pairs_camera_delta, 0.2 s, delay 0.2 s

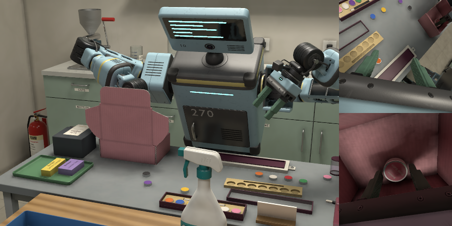R -122 113 1633, 1 95 30, -94 -10 32, 57. L 290 -12 1368, -61 76 24, -27 -49 83, 70. Base. Camera 1514, -1 -95 -31

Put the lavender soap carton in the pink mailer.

R: position x=-17 y=-90 z=-25 rotation rx=-0.2 ry=+0.0 rz=+0.0 grip=+3 | L: position x=+0 y=+0 z=+0 | base forward=+0 left=+0 turn_left=+0.0
